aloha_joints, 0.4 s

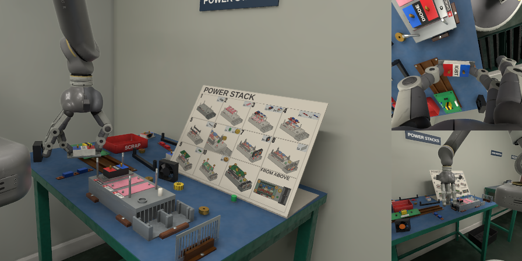R joints 1 21 25 125 -26 42 -120, 460 158 112, 1 0 -100, -81 59 0, 55, tips 0 -41 176, 30 97 175, 0 37 178, -30 98 175. Torso joints 747. Base. Camera -134 -564 391, 84 49 -24, 51 -86 6
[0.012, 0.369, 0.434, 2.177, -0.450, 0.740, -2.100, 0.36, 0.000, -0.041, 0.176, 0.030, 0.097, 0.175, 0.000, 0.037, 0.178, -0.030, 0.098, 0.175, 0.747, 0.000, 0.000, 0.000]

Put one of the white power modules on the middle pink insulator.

[0.026, 0.236, 0.351, 2.198, -0.344, 0.838, -1.758, 0.27, 0.000, -0.026, 0.173, 0.030, 0.095, 0.176, 0.000, 0.014, 0.172, -0.030, 0.095, 0.175, 0.747, 0.000, 0.000, 0.000]
